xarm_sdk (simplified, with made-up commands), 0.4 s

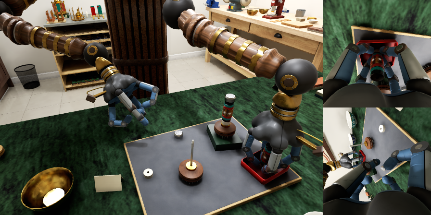R 721 107 122, 53 59 -62, -80 11 -58, 15, tips 0 0 178, 35 0 132, 0 34 132, -34 0 132. L 823 477 36, 0 0 -100, 96 -29 0, 27, tips 0 24 178, 25 0 177, -1 -23 178, -23 0 178. Base. Camera 1256 190 527, -83 -4 -55, -2 100 -3
right.set_servo_cartesian([721.0, 107.3, 122.4, -136.6, 31.9, -71.1])
right.set_gripper_position(63)
right.move_thumb(0.0, 0.1, 178.4)
right.move_index(34.5, 0.4, 132.2)
right.move_middle(0.0, 34.3, 132.5)
right.move_ring(-34.3, 0.1, 131.8)
left.set_servo_cartesian([822.7, 476.8, 36.3, 179.9, -0.1, 73.0])
left.set_gripper_position(117)
left.move_thumb(0.0, 23.6, 178.0)
left.move_index(25.0, -0.3, 176.8)
left.move_middle(-0.5, -22.9, 178.0)
left.move_ring(-22.9, -0.2, 178.0)
base.move(0.0, 0.0, 0.0)

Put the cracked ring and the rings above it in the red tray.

right.set_servo_cartesian([721.1, 107.2, 122.6, -136.6, 31.9, -71.1])
right.set_gripper_position(62)
right.move_index(34.6, 0.4, 132.1)
right.move_middle(0.0, 34.4, 132.4)
right.move_ring(-34.4, 0.1, 131.7)
left.set_servo_cartesian([822.0, 477.0, 35.8, 179.9, -0.1, 73.0])
left.set_gripper_position(165)
left.move_thumb(0.0, 29.5, 178.7)
left.move_index(25.3, -0.3, 176.9)
left.move_middle(-0.5, -27.6, 178.8)
left.move_ring(-27.9, -0.2, 177.9)
